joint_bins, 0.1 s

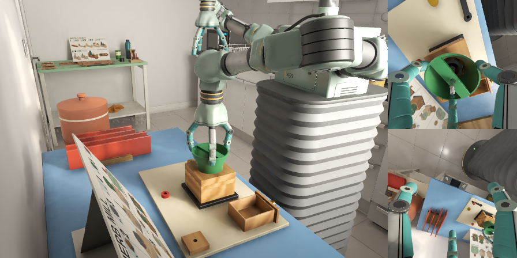R joints 132 67 -94 124 -109 139 100, 314 -323 376, 0 0 -100, 0 100 0, 142, tips 0 -82 147, 71 41 147, -71 41 147. L joints 103 28 -111 103 -107 87 -123, 488 116 148, 0 0 -100, -98 -18 0, 96, tips 0 57 147, 48 -28 147, -48 -27 147. Torso joints 412. Base. Camera 794 777 513, -33 -86 -38, -93 36 0

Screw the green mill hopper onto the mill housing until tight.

128 128 128 128 128 128 128 255 128 128 128 128 128 128 128 128 128 129 128 127 129 128 126 115 146 128 128 128 128 128 128 128 128 128 128 128 128 128
